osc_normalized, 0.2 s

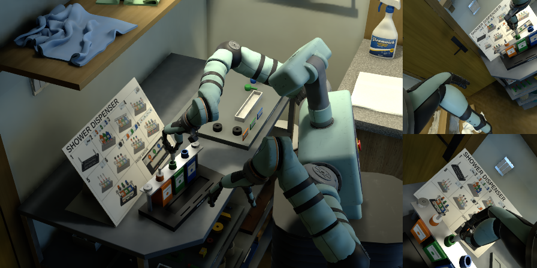R 524 43 186, 6 -2 -100, 96 -28 7, 1, tips 14 33 104, 20 45 104, 5 47 104. L 302 384 315, 0 0 -100, -100 0 0, 81, tips 13 10 103, 18 -89 104, 3 -90 105. Base. Camera 203 1411 1329, 13 -78 -61, -99 -15 -2

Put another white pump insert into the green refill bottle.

[-0.004, -0.002, -0.081, 0.000, 0.000, 0.000, 1.00, 0.000, 0.000, 0.000, 0.000, 0.000, 0.000, 0.000, 0.000, 0.000, 0.000, 0.000, 0.000, 0.000, 0.000, 0.000, -1.00, 0.000, 0.000, 0.000, 0.000, 0.000, 0.000, 0.000, 0.000, 0.000, 0.000, 0.000, 0.000]
